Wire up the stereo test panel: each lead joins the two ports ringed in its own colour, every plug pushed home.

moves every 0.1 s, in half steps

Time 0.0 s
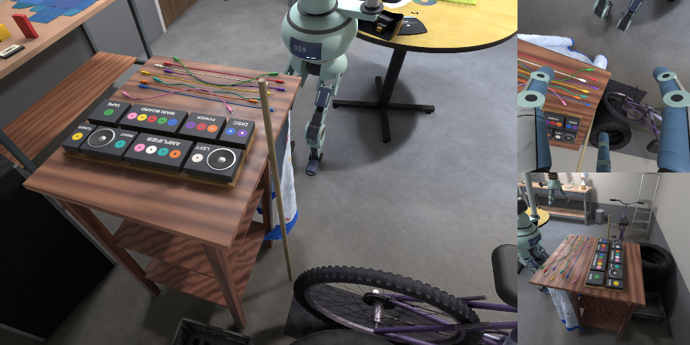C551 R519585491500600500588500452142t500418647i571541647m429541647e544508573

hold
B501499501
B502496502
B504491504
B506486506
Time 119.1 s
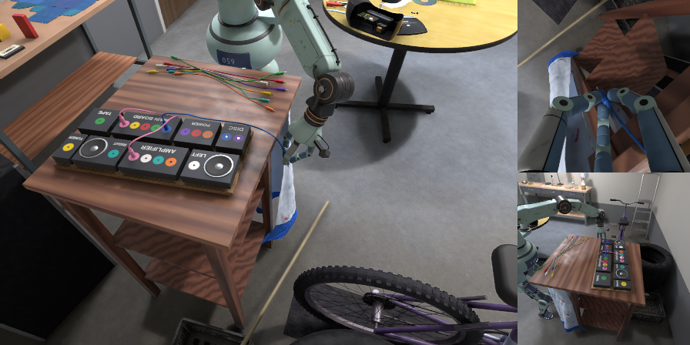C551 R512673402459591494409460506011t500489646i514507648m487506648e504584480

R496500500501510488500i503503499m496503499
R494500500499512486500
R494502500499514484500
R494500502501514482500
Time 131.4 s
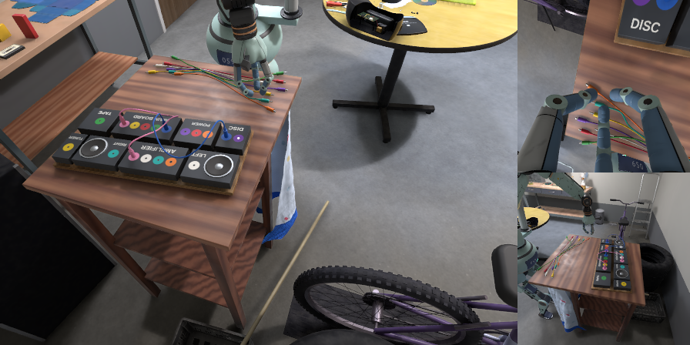C551 R491634433513599490417517553022t500481647i516509647m484510647e472524511

R518550539493510486500
R511544525495508486500
R503534512497506490500
R500520504498504494500
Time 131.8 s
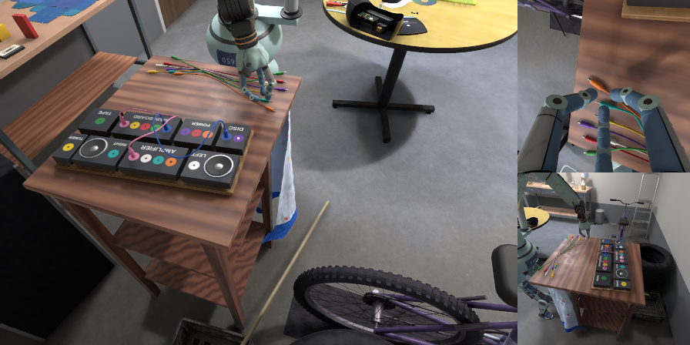C551 R494643438522596484423527557022t500481647i516509647m484510647e471524512

R500506502
hold
hold
R513510491500494500500
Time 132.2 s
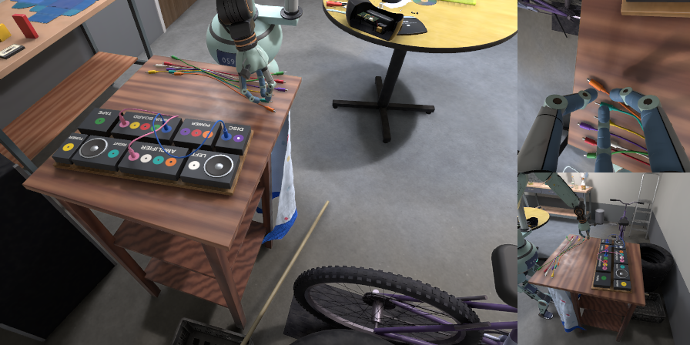C551 R494644439523596484423528558022t500481647i516509647m484510647e470524512

R521520485498488502500
R517522489498490502500
R508520495500492500500
R502522498
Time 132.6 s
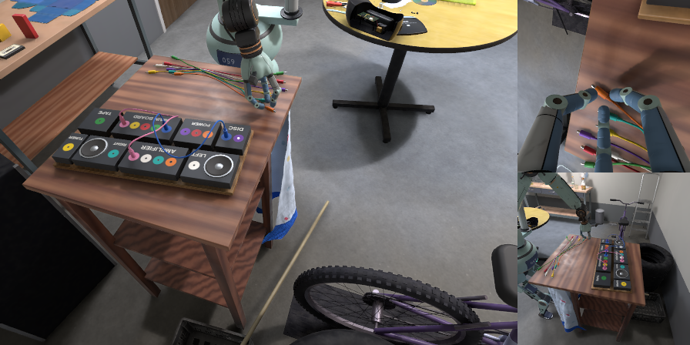C551 R497648436523596485419527552022t500481647i516509647m484510647e472527507

R500520500
R502512498
R504504496
R506504494
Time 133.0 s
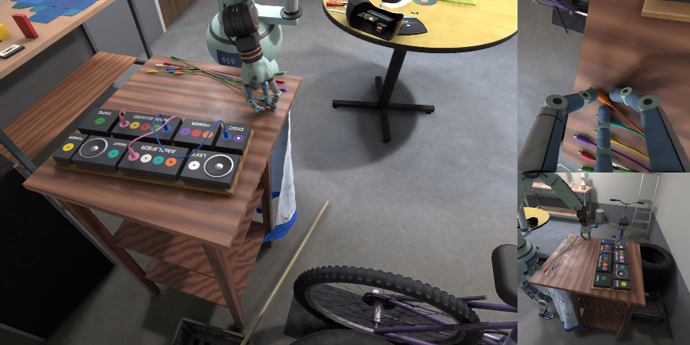C551 R498651436523596485419528552021t500482647i516509647m484510647e472529506

R508504495
R506504496i501500500
hold
Rm499499500
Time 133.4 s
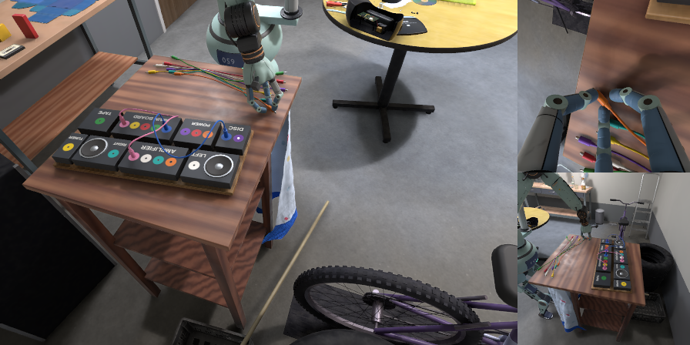C551 R499651435523596485419528552020t500482646i516509646m484510646e473529505

hold
R502504498i496498500m504497500
R502504496m504498500
R504502496i496498500m504498500
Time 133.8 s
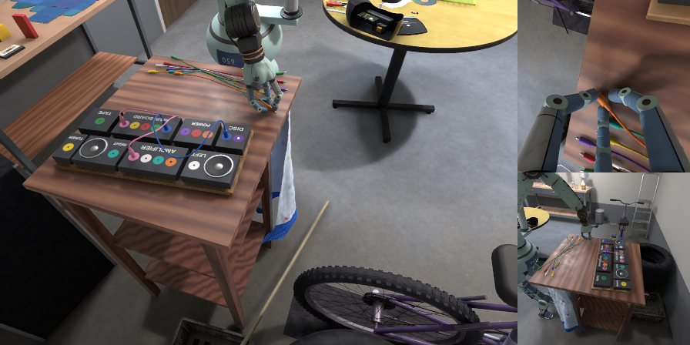C551 R499651435523596485419528551017t500482646i513508646m486507647e473529505

R506504496i496498500m501500500
R504504496i496498500
R502502496t500501500i500499500m501500500
R502500498t500505498i497498498m505497498
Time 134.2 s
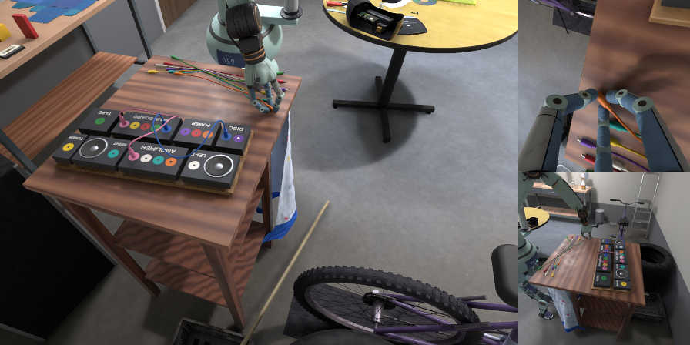C551 R500651434523596485419528552015t500481647i510506647m487507647e473530505

R502494498t500507497i494496496m509495496
R500484500m508495496
R500468500i493497496
R500458500t500502499i492497496
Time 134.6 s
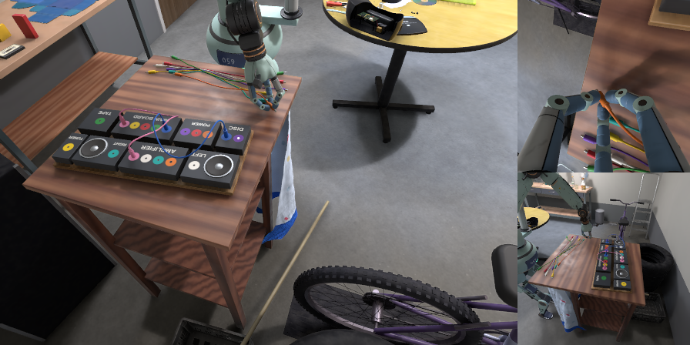C551 R500647434523596485419528552009t500486645i511505646m489505646e473528507

R500470500i492498496
Rm507498497
hold
Ri493498497m508498496
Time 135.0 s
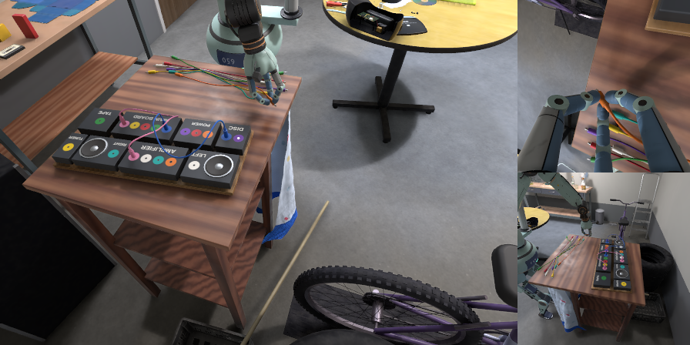C551 R500644434523596485419528552009t500485645i510505645m489505646e473526509

hold
R500496500500500502500t500504499i491497496m510497495
R498478496500492508500t500509496i484494491m515493491
R493458490501482514500t500511495i481492489m518491489
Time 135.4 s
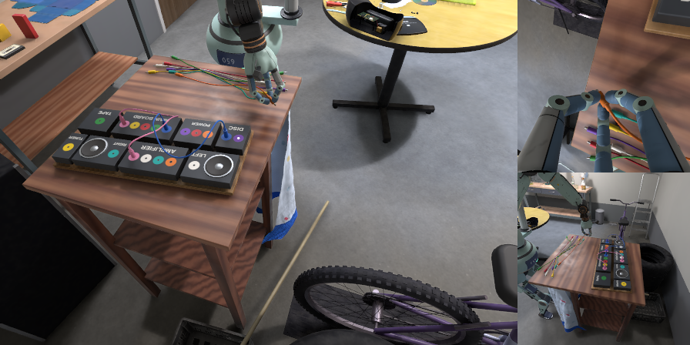C551 R500641434521597486417525549008t500487645i510505646m490505646e473526509

R477446477503474520500i481492488
R462438464502470526500m518492488
R451442453502470526500
R441450446505472524500i481493488m519492488
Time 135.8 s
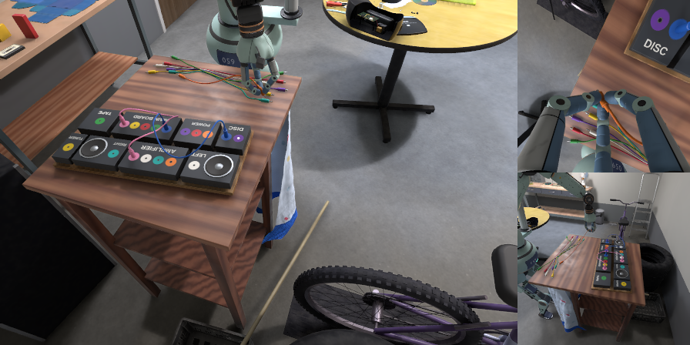C551 R492629427507599490405509531007t500487645i509505645m490505645e473526509

R437462442503474522500m519493489
R436468440501474522500
R432472440503476522500
R434478440503476520500
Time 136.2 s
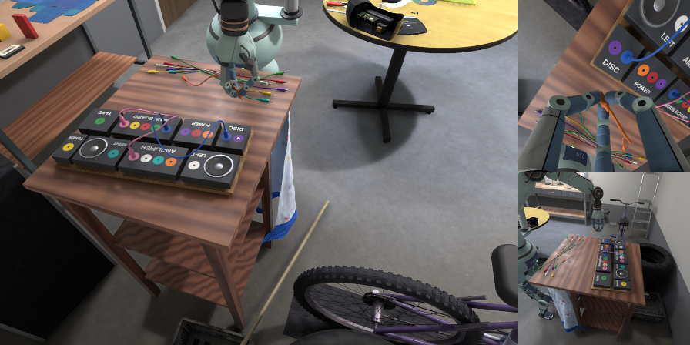C551 R477621414492599493401493512007t500487645i509505645m490505645e472533501

R430484438501476520500
R430490436501476522500
R430498438501476522500
R430504438501474522500i480494488
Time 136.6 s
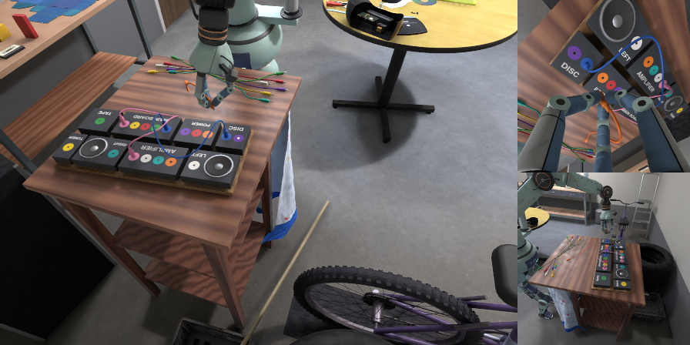C551 R461619400478597492403477493007t500487645i509505645m490505645e470543491

R430510438503472524500
R434520440502470526500
R441534446500468528500t500508496m520494488
R453544455500468528500
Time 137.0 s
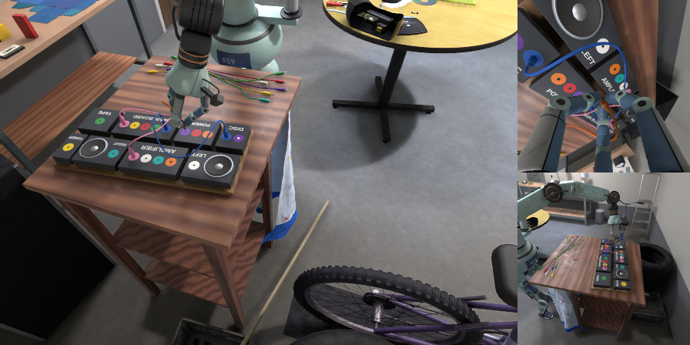C551 R445623387462592487413460471007t500488645i509505645m490505645e469557482

R470552470502468526500
R483552481501474522500t500511495i483490489m518490489
R487538485499484512500
R483522485
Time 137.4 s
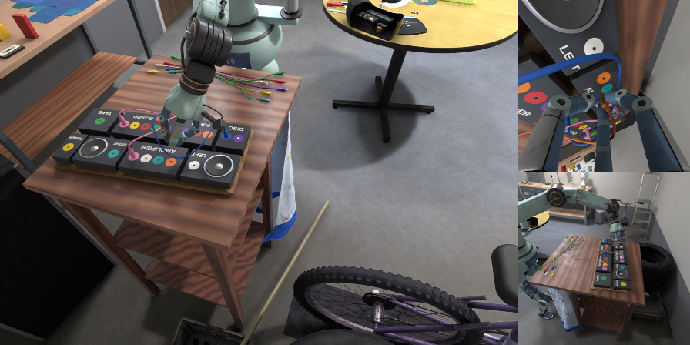C551 R440633382452585481427449455007t500488645i509504645m490504645e469563480

R479516483t500511494i482491489
R483514483
R491508489
hold
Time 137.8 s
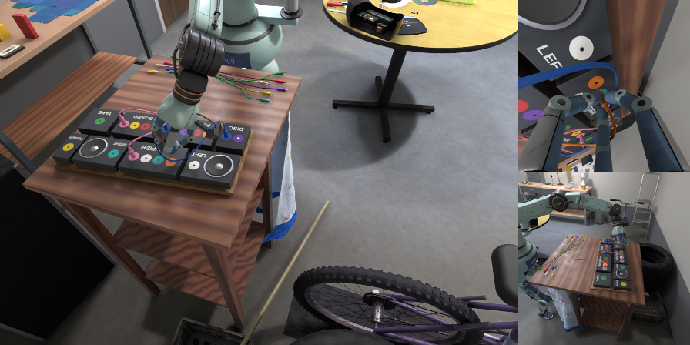C551 R436636379452585480427449455007t500488645i509504645m490504646e468569477

R500500500
hold
R502502498
R506506494
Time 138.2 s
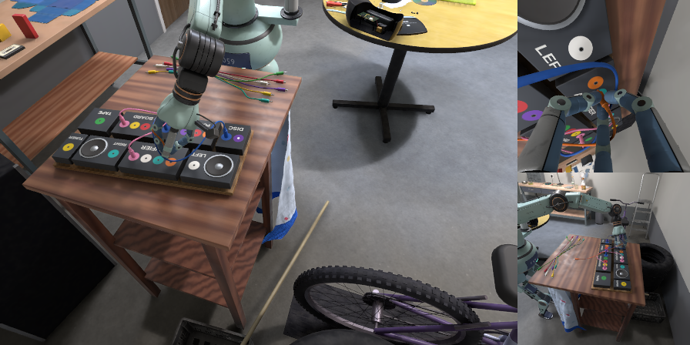C551 R436636379452585480427448455007t500488645i509504645m490504646e468569477

R510508493500500498500
R508508495
R502508498
R496510500
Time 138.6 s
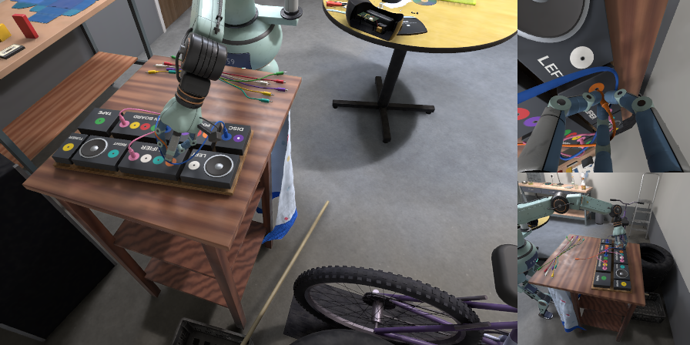C551 R438637378453586480426449455007t500488645i509504645m490504646e468572476

R492508502
R496508502
R500508500
hold
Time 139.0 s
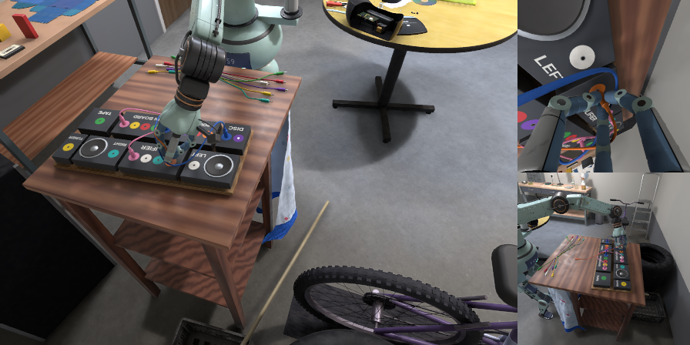C551 R437639378453586480426449455006t500488645i509504645m490504646e468572476

hold
hold
R500508500502498498500t500518489i474486480m526486480
R500514500502498496500t500522486i469483474m532483474
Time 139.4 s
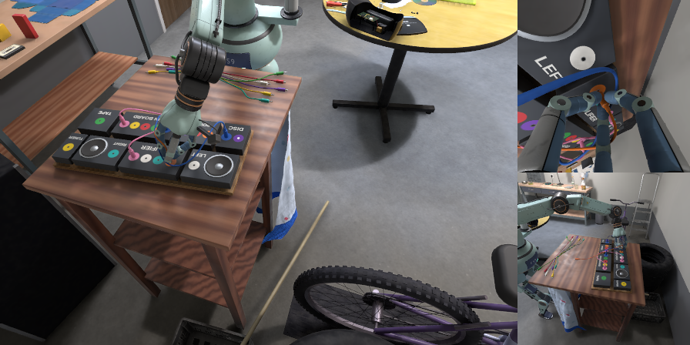C551 R437639378453586480427449455006t500488645i509505645m490505646e468572476

R500516500t500522485i469483473m532483473
R500518498
R498522498
R498524500t500520487i469482473
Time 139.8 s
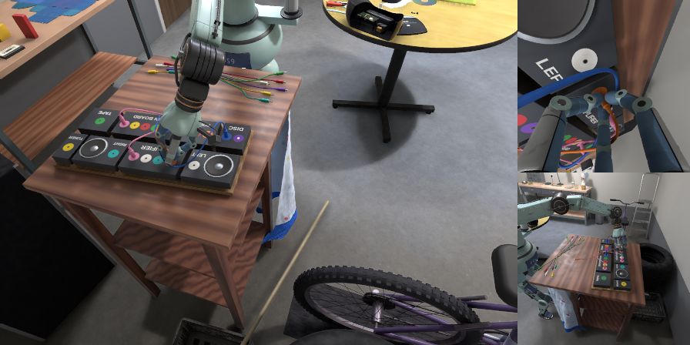C551 R437640378454586480426450454004t500491643i509506645m490506645e467573476

hold
R498518498
hold
hold
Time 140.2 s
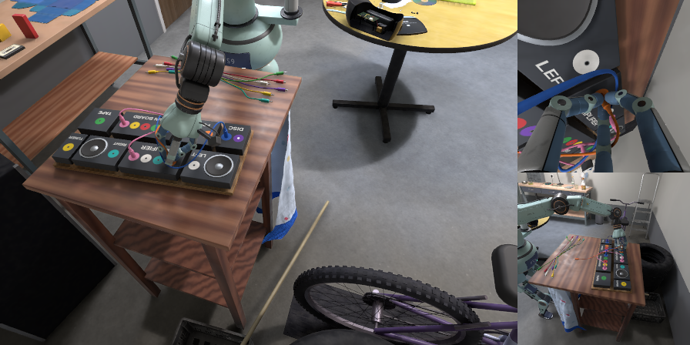C551 R437641378454587480426450454004t500491643i509506645m490505645e467573476

R500506498t500517490i472483477m529484477
R500502498t500506497i485491489m516491489
R500500498t500494502i502501499m499501499
R500496500t500490503i509505501m493505501
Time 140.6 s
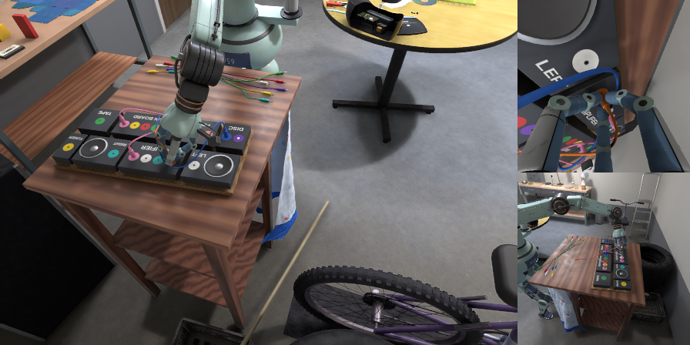C551 R437641378454587481426451454007t500489644i510506645m489505646e467573476

R502472500t500489503i509505501m492506501
R504442504t500491503i508505502m492505501
R503418510t500497501i503502501m494504501
R503414512t500501500
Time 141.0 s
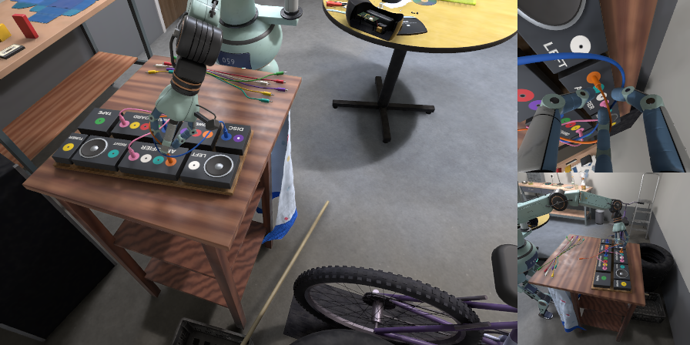C551 R438628379454587480426451454028t500478647i518511647m480511647e468567478

R504444508
R502482504m501499500
Rm503498500
hold
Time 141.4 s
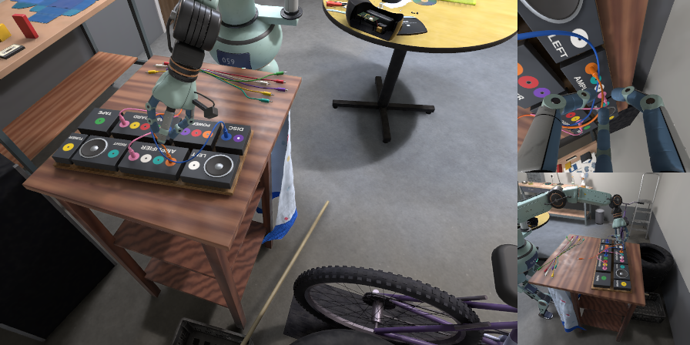C551 R438623380454587480426451454026t500480647i518511647m481511647e468564479

hold
hold
R500474506
R499444516502498498500t500504499i495497498m506497498
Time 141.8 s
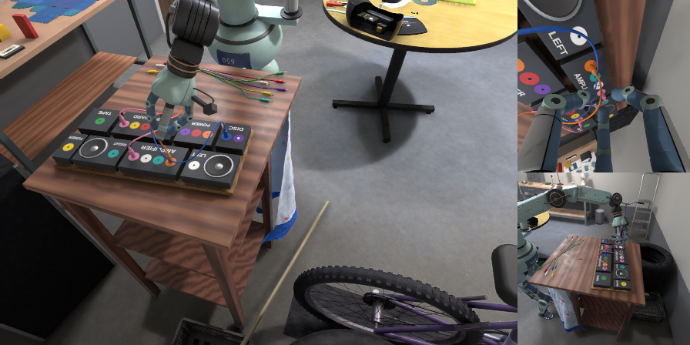C551 R438619381454587480426451454025t500480647i518511647m482510647e468563480

R496430536508488495500t500502500i498499500m502499500
R493432556517478489500t500505498i494496497m507496497
R489450577523470483500t500499501i500500501m499501501
R486474595529462480500t500499501
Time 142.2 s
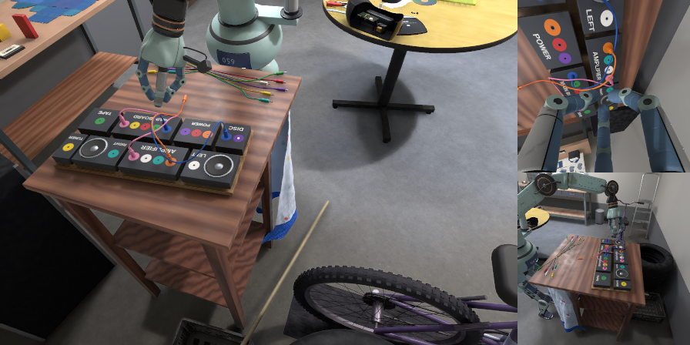C551 R437607395466593485433465435017t500483646i514508646m486508646e464547489

R486494603531460478500t500498501
R486512601529462478500
R488526599527464480500m499500500
R488534599527466482500
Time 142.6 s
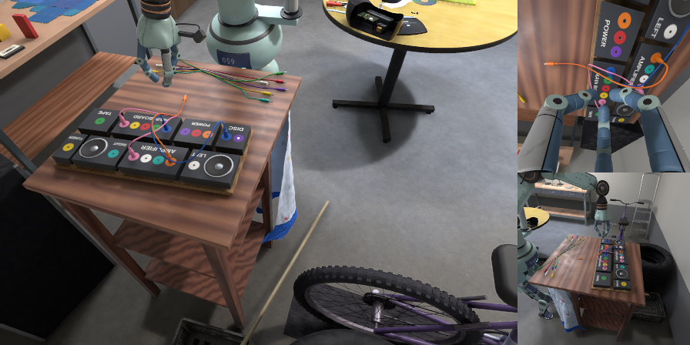C551 R434610417483599497452489413021t500482647i516509647m484509647e459532502

R488540593527466484500
R489548589527468484500
R489558585527468482500
R489562581525466482500
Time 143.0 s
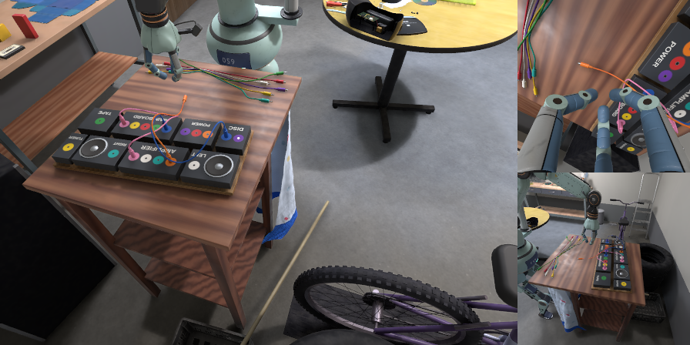C551 R432621437494599513476512404021t500482647i516509647m484509647e456528508

R491568574525466482500
R492572566523470483500
R493570550517480491500
R496566538510490495500
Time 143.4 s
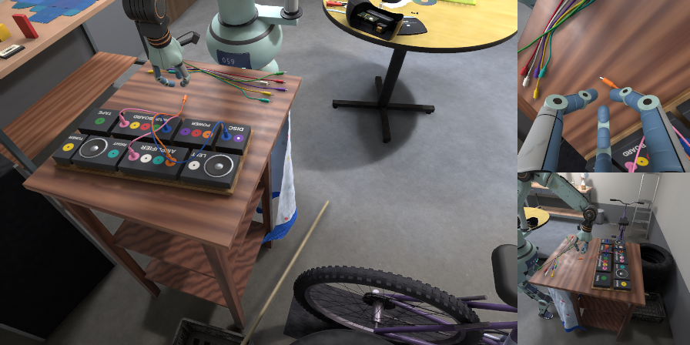C551 R431637451500596527496527404021t500482647i516509647m484509647e453531506

R499554522504496498500
R499540510
R500522502
R500508500
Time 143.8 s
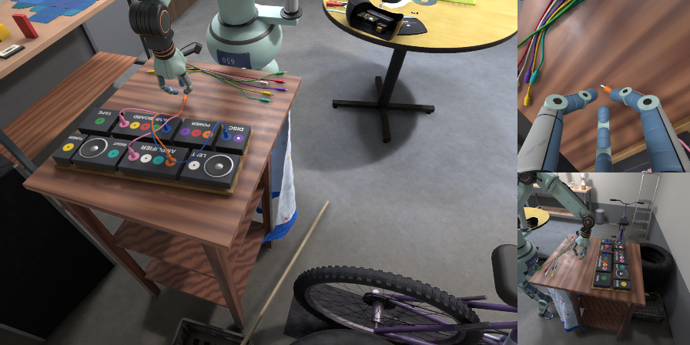C551 R431644453501596528497528404021t500482647i516509647m484509647e451533503

hold
hold
R503508490
R505518480
R505522482498502500500
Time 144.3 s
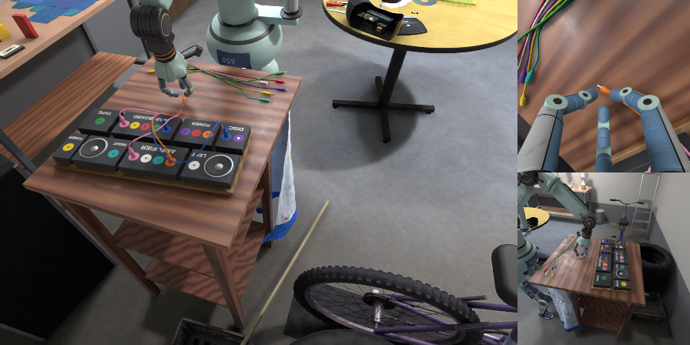C551 R431645452501596528497528404021t500482647i516509647m484509647e451535501

R502522492
R500522500
R500520502
R500512502
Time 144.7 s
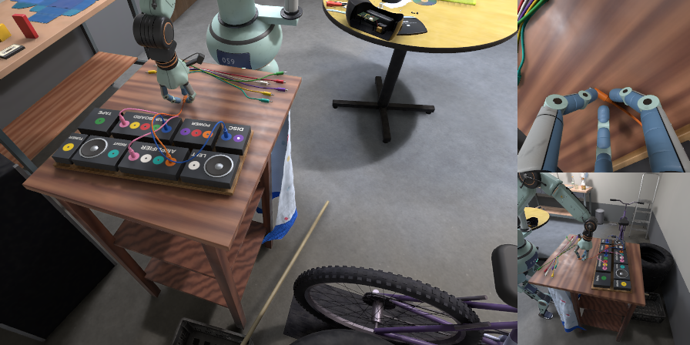C551 R432651450501596527496527404021t500482647i516509647m484509647e451537499

R500504506
R502502508
R502502508
R500502506
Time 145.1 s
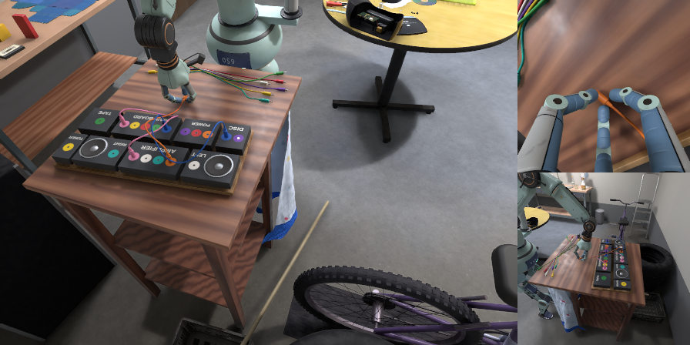C551 R432651451501596527496527404020t500482646i516509647m484509647e451536500

hold
hold
Rt500498501
Rt500499501i496497500m505498500
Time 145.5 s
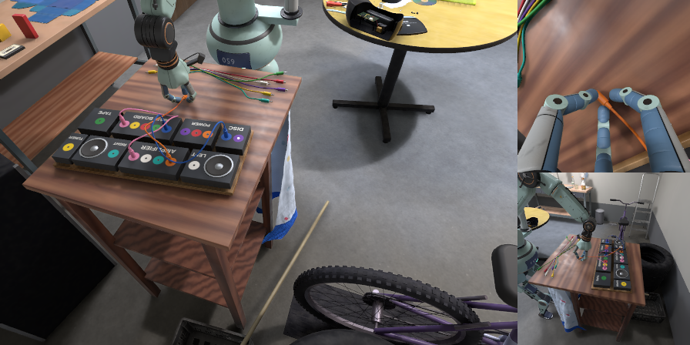C551 R432651452501596527496527404020t500482646i516509647m484509647e451536500

R500504502
R502506504502500498500i495497500m505497500
R502506504t500499500i495498500m505497500
R500506504i495498500m500499500
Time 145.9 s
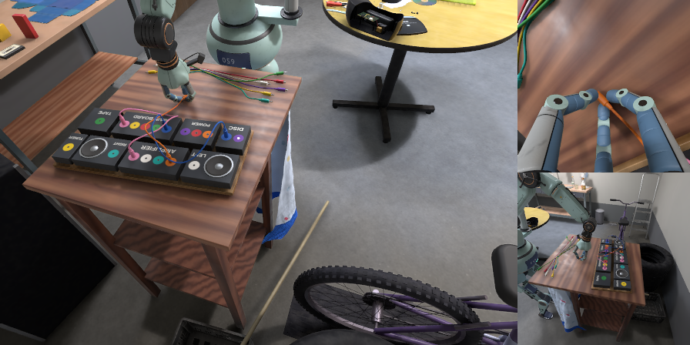C551 R432651452501596528497528404013t500482646i511506647m488507647e451536500

Rt500502499i497499498m503498498
R500504506t500506498i493497496m507496496
R500496504t500507498i493496496m509496496
R500484502i493496496m508495496
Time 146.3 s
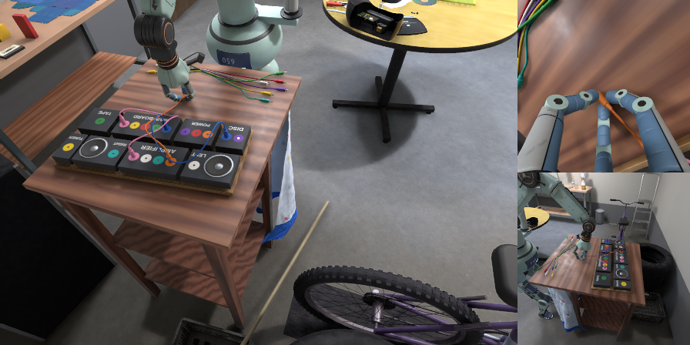C551 R432651453502596528497528404011t500484646i510506647m489507647e451536500

R500468500t500504499i493496496
R500458500i493497496
R500472500m507497496
hold
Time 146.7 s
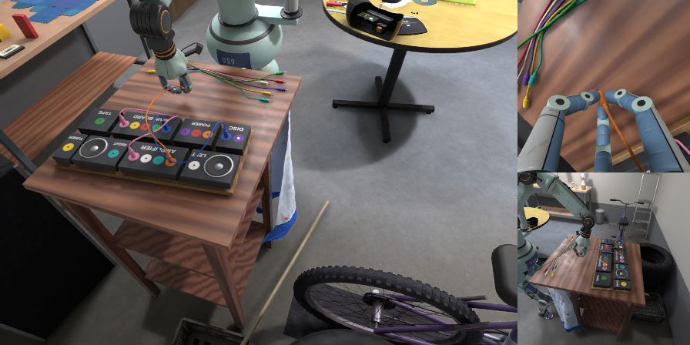C551 R432644453502596528497528404008t500485646i510504646m490505646e452533503

hold
Ri493498497m507498497
hold
R500498500t500505497i491497495m510497495
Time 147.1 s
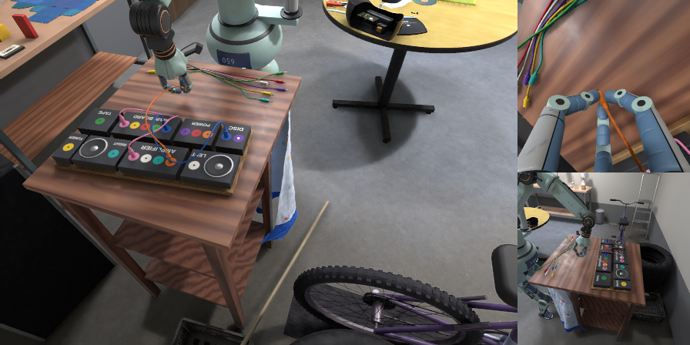C551 R432644453502596528497528404008t500485646i510504646m490505646e452533503

R502484498496510504500t500510495i484493490m517492490
R504466494490522507500t500513493i480491487m520490487
R509456485487532509500t500513493i480490486m521490486
R516450469485538511500t500513493i479490486m521490485
